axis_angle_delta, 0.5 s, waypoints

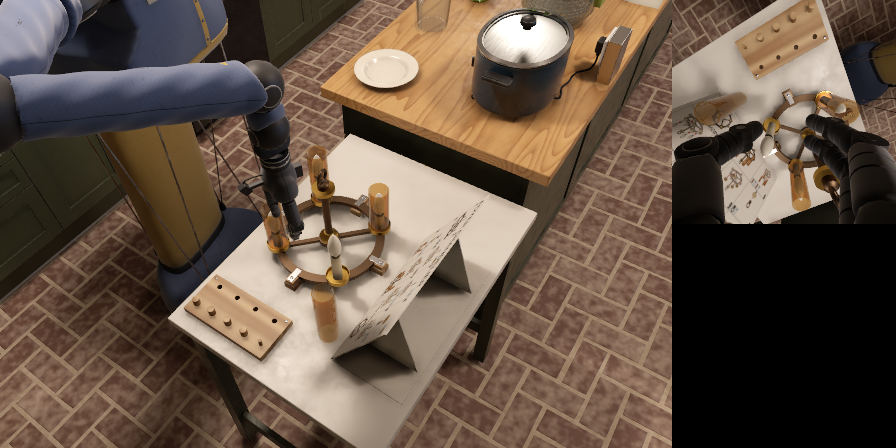R 633 -328 265, 0 1 -100, -78 63 1, 55, tips 0 -39 176, 15 38 178, -15 38 179. Base. Camera 1180 -1000 1255, -34 54 -77, 88 46 -7

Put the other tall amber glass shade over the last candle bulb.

position: 11.8 -8.1 -3.0; rotation: -0.09 -0.14 0.99 4.5; gripper: 5.4; thumb: 0.0 0.0 0.0; index: 0.0 0.0 0.0; middle: 0.0 0.0 0.0
base: 0.0 0.0 0.0
